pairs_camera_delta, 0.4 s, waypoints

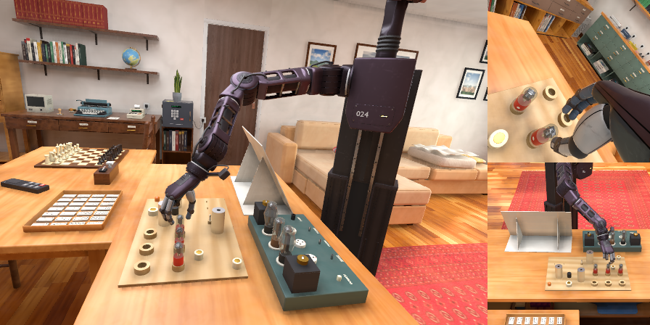R -168 145 696, -8 96 28, -81 10 -58, 34, tips 13 16 104, 20 63 105, 5 63 105, -9 34 56, -18 33 50. Base. Camera 1259, 8 -96 -28

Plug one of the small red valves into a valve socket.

position x=-3 y=+40 z=+12 rotation rx=-0.1 ry=+0.4 rz=+0.1 grip=-9 thumb thumb_x=+0 thumb_y=+5 thumb_z=+0 index index_x=+0 index_y=-4 index_z=+0 middle middle_x=+0 middle_y=-5 middle_z=+0 ring ring_x=+0 ring_y=+0 ring_z=-1 little little_x=+0 little_y=+0 little_z=+0 | base forward=+0 left=+0 turn_left=+0.0
